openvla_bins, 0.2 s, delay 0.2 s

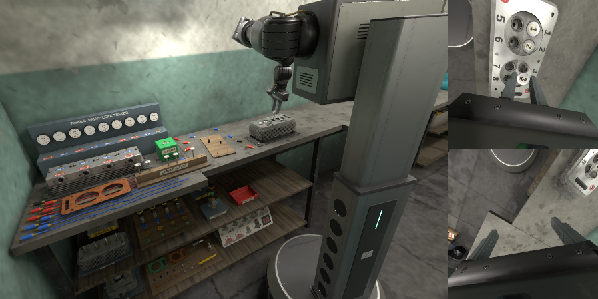R 588 -377 1184, 6 89 45, -97 -6 25, 110. L 285 -220 1254, -4 79 61, -49 -55 68, 26. Base. Camera 1341, -6 -89 -45

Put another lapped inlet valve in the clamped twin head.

128 128 128 128 128 128 255 128 128 128 128 128 128 0 128 128 128
